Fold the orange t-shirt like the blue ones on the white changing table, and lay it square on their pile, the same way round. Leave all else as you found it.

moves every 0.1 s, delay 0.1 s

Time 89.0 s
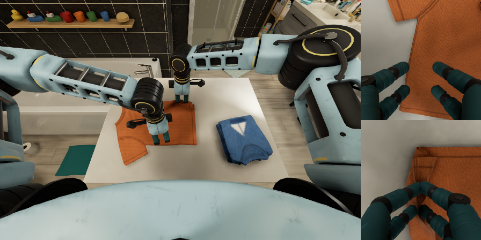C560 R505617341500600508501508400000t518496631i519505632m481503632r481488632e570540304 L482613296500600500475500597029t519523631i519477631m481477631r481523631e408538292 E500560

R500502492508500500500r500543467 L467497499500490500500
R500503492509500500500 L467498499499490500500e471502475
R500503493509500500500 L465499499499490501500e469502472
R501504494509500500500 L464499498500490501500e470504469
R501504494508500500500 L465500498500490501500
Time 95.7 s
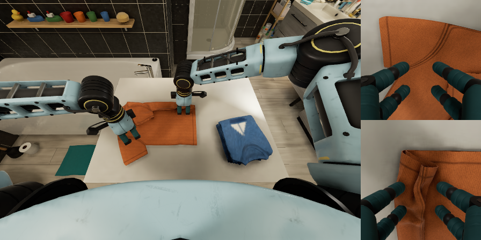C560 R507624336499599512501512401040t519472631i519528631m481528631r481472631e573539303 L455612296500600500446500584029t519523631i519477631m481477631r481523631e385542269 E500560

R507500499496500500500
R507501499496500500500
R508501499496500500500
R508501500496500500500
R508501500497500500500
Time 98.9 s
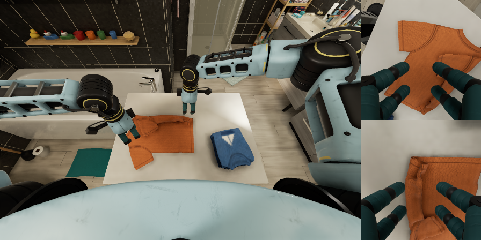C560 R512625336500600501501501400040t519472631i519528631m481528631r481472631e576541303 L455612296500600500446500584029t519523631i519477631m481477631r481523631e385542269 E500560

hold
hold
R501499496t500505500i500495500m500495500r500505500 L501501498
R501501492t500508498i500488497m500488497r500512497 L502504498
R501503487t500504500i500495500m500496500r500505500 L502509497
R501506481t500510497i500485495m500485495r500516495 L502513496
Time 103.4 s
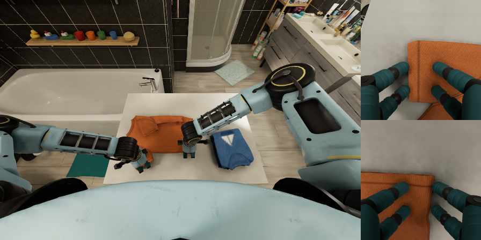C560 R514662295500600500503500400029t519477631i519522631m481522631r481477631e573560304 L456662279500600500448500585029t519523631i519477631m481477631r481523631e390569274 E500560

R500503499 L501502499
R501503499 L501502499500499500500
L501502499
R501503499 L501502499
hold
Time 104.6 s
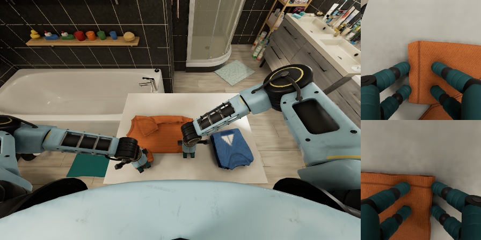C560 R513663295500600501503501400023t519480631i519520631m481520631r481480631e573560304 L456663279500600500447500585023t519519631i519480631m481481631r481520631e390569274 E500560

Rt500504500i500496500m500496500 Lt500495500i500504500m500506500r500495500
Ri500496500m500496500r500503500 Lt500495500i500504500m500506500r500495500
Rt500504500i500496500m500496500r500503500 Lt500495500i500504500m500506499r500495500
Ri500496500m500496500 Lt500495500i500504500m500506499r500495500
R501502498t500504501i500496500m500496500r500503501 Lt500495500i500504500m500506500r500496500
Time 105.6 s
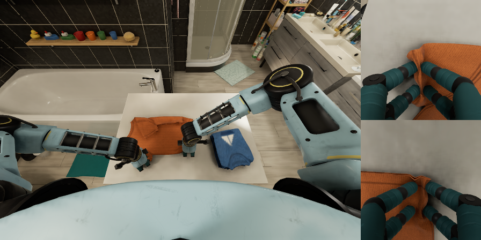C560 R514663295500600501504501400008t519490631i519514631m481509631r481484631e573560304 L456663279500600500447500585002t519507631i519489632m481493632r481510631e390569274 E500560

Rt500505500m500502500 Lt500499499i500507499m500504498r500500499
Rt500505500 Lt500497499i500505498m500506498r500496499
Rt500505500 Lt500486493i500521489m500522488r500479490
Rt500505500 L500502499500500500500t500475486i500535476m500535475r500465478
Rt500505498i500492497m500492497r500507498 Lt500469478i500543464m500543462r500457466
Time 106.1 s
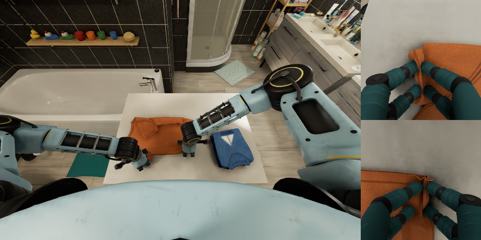C560 R513663295500600500504500400002t519496631i519514631m481511631r481484631e573560304 L456663279500600500447500585000t519506632i519490632m481494633r481511632e390569274 E500560

Rt500515491i500475488m500476488r500524489 Li500543465
Rt500524483i500461475m500464475r500537477 Lt500470479
Rt500526480i500459470m500465472r500536474
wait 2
R501502499
hold
Rt500527481m500466473
R500503499
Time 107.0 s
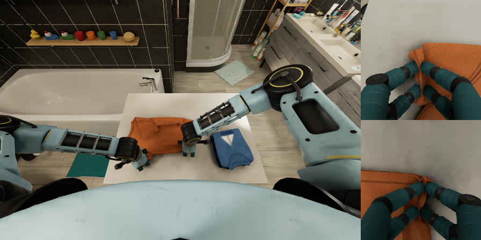C560 R514663295500600500503500400000t519497630i519512630m481505629r481489629e573560304 L456663279500600500447500585000t519506632i519491632m481495632r481510631e390569274 E500560

hold
R501502499
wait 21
L500501499
Re504506498
R500501499499500500500e507510497 L501499500499501500500
R501500500e508509497 L501497500
R501499500498500501500 L500494501499502499500
R501498500498500501500 L500492502499502499500
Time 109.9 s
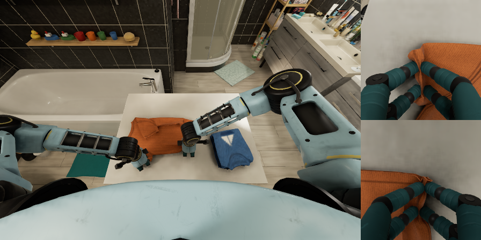C560 R514663295501600499504499400000t519497630i519512630m481505629r481489629e575563303 L457663279500600499448501586000t519506632i519491632m481495632r481510631e390569274 E500560

R500496501498500501500 L500490503498502499500
R500495501497500500500 L501489504498503499500m500542463
R501494502497500500500 L501487506497504499500
R501494503496500500500 L501486508497506498500
R501493504496500500500 L500484510497507498500
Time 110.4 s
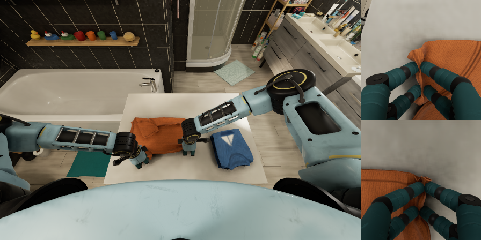C560 R514661296500600495504495400000t519497630i519512630m481505629r481489629e576562303 L456658281502600496452505588000t519506632i519491632m481495632r481510631e389566273 E500560

R500493504496500500500 L500484511497508498500
R500493504496500500500 L500484513496509499500
R500493505495500500500 L500484515496510499500
R501493506495500500500 L501484517496511499500
R501493506495501500500 L500486518496512498500
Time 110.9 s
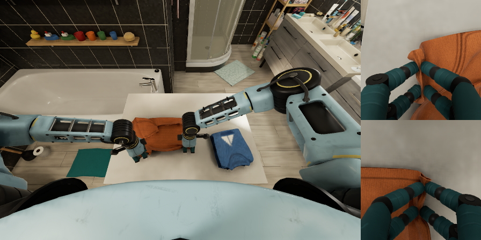C560 R513658298500599488504488401000t519497630i519512630m481505629r481489629e577561303 L456651287504599490465511593000t519506631i519491632m481495632r481510631e389561274 E500560

R501494507495501500500 L501487518496513498500
R501495507495500500500 L500488519496513499500e508491512
R501496507496500500500 L500490520496513500500
R500496508496500500500 L500491521496514500500
R501496508496501500500 L501493522496514499500
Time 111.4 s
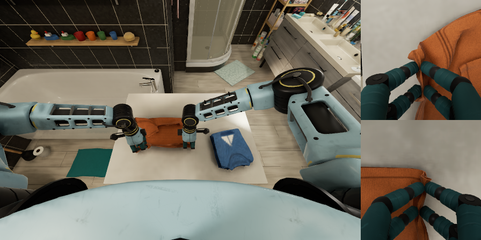C560 R513656301500598480503480402000t519497630i519512630m481505629r481489629e578562303 L456646296503598482484518597000t519506631i519491632m481495632r481510631e391558279 E500560

R501497508495500500500 L500494522496515499500r500458467
R501498508495500500500 L500496522497515500500
R500499508495500500500 L500498521497515500500
R501499508496501500500 L500500521497514501500
R501500508496501500500 L500501521496514501500
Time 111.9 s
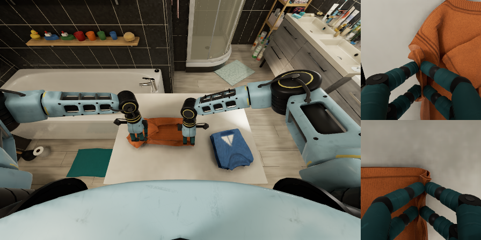C560 R513655305501596473503473404000t518497630i519512630m481505629r481489629e577563303 L455644306498597476506524597000t519506631i519491632m481495632r481510631e397557285 E500560

R501501507496501500500 L500502521496514501500
R501502507496500501500 L501504520497514501500
R501502507496500500500 L500506519497513501500
R500502507495500500500 L500508518497512501500
R500503506495500500500 L500509517497512501500
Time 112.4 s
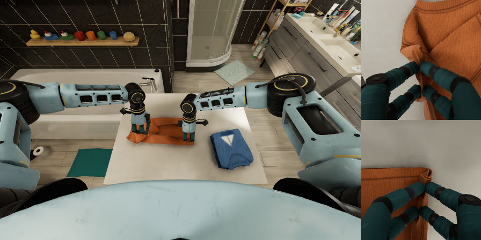C560 R514656308500594466502466406000t518497630i519512630m481505629r481489629e575566302 L455646315492595471526530592000t520506631i519491632m481495632r481509631e405559291 E500560

R500504506495501500500 L500511516497511501500
R501505505496501500500 L501511514497510502500
R501505505496500500500 L501512513497509502500
R501505504497500500500 L501513511497508502500
R500505503496500500500 L500512509498507502500
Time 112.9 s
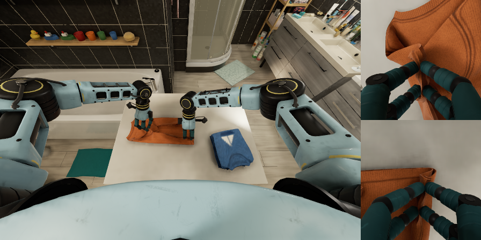C560 R513658311500591459501459409000t518497630i519512630m481505629r481489629e572570302 L455651322485593467539537584000t520506631i519491632m481495632r481509631e413563296 E500560

R500505502 L500511507498506502500
R500504502497500500500 L500510505498505501500
R501504501 L500509504
R501503500498500500500 L501508503499502501500
R501502500498500500500 L500507502499502501500
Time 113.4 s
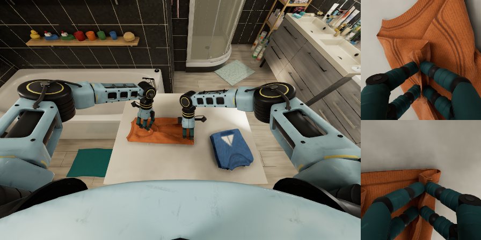C560 R513660312500589455501455411000t518497630i519512630m481505629r481489629e569572301 L455656325480591464545541580000t520506631i519491632m481495632r481509631e419567297 E500560

R500502500 L501505501
L500503500
R500501499 L500502500500501501500
Re497498501
hold
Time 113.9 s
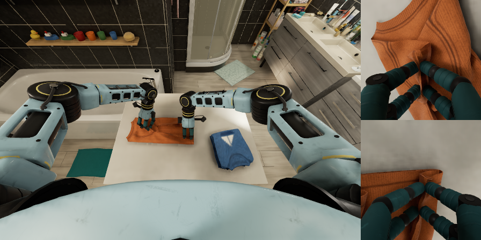C560 R513661313500588453501453412000t518497630i519512630m481505629r481490629e568573301 L455658326479591464546542578000t520506631i519491632m481495632r481509631e421568298 E500560

hold
hold
hold
R501499499499500500500
hold
Rt500526482i500461472m500466473r500535475 Li500542466r500459468
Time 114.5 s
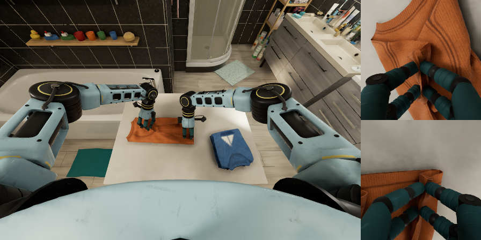C560 R513661313500588453501453412000t518497630i519512630m481505629r481490629e568573301 L455658326478591464546542578000t520506631i519491632m481495632r481509631e421568298 E500560

Rt500516489i500470482m500476483r500526484 Lt499480487i500532478m500531476r500469479
R500499499t500496498i500491496m500498497r500506497 Lt499501496i500508493m500506493r500492494
Rt500482501i500509501m500516502r500490502 Lt499515500i500489499m500485499r500511500
Rt500480501i500512501m500519502r500486502 Lt499518500i500485499m500482499r500515500
Rt500481502i500515502m500520503r500484503 Lt499518502i500482501m500480500r500518501
Rt500492501i500508501m500509501r500492501 Lt500507501i500491501m500490500r500509501
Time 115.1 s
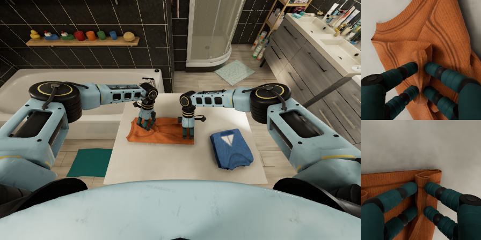C560 R513661313500588453501453412022t518480631i519518631m481518630r481481630e568573301 L455658326478591464546542578022t519520631i519482631m481482631r481518631e421568298 E500560

Rt500499500 Lm500497500r500503500
Rm500499500 L501499499t500498500i500501500m500501500r500499500
R501499500 L501498499i500501500
R501498501 L501497500
hold
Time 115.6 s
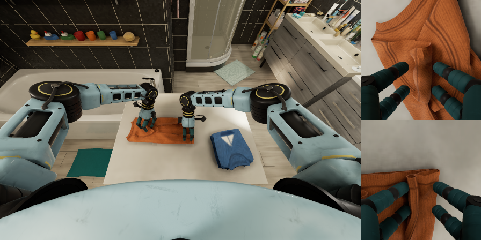C560 R513660313500588453501453412030t518477631i519523631m481524631r481477631e568573301 L455657326478591464546542578031t518523631i519477631m481476631r481524631e421568298 E500560

R500498501 L501497500
R500497501 L501497500
R500497501 L501497500
R501497501 L501497500
R501498501 L501497500
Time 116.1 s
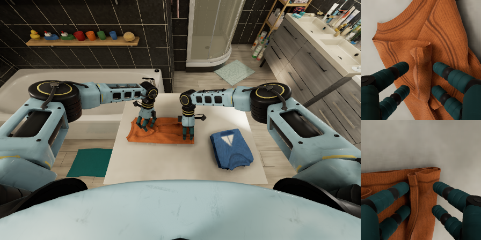C560 R513659314500588453501453412030t518477631i519523631m481523631r481477631e567572302 L455657327478591464546542578030t518523631i519477631m481476631r481523631e421567298 E500560

R501498501
hold
hold
hold
R500499499 L500499499501500499500
R500499499501500500500 L500498498502500498500
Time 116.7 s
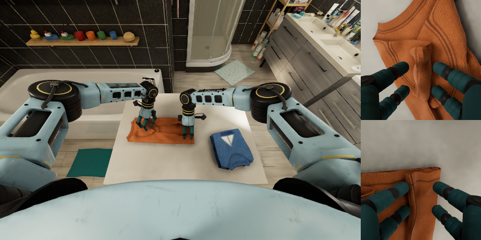C560 R513659315500588453501453412030t518477631i519523631m481523631r481477631e567572302 L455656327478591464546542578030t518523631i519477631m481476631r481523631e421567298 E500560

R500499500 L499498496504500497500
R501499501502500500500 L498498495506500497500
R501499503 L497498493509500495500e481490494
R501498504503501500500 L496497493511500493500
R500497504503501500500 L496497492513500492500
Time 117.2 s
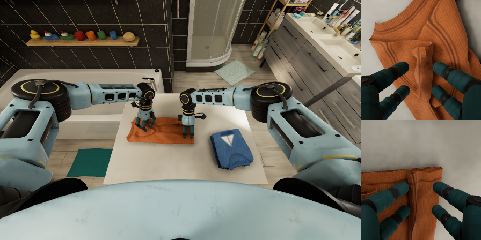C560 R513659316500589455501455411030t518477631i519523631m481523631r481477631e567572302 L454656325484595474549530582030t518523631i519477631m481477631r481523631e413564296 E500560

R500496504503500500500 L497498492514499491500
R500495504503500500500 L498499494514499491500
R501495504504500500500 L499500496512500492500
R501494503505500500500 L500503498509500494500
R501493503506500500500 L501505498507500496500
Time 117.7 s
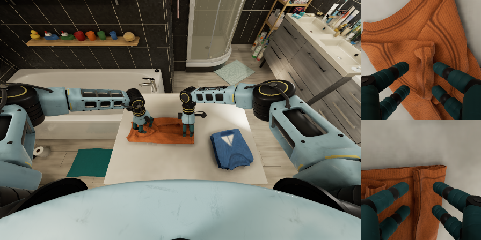C560 R514657318500592460501460408030t518477631i519523631m481523631r481477631e569570302 L454656324496600493551508586030t518523631i519477631m481477631r481523631e403561289 E500560

R501492502507500500500 L501505498506500496500
R501490502508500500500 L500503499505500497500
R501488502509500500500 L501501501504500497500
R500486500509500500500 L502500503504500498500
R500486501509500500500e509483501 L504500505503500498500
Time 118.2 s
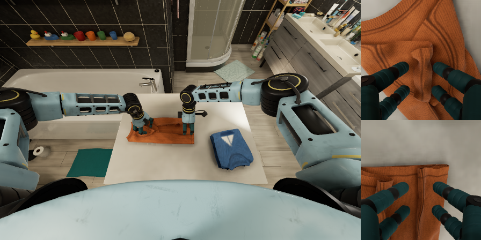C560 R513653320500596472501472404030t518477631i519523631m481523631r481477631e573564303 L454658325501600501551499586030t518523631i519477631m481477631r481523631e400562287 E500560

R501485501509500500500e508483501 L505500507503500499500
R502485501507499501500e507484501 L506499508503500499500
R503484500505498501500 L507499509503500499500
R505482501504498501500 L507499510503500498500
R507480501503497500500 L507499510
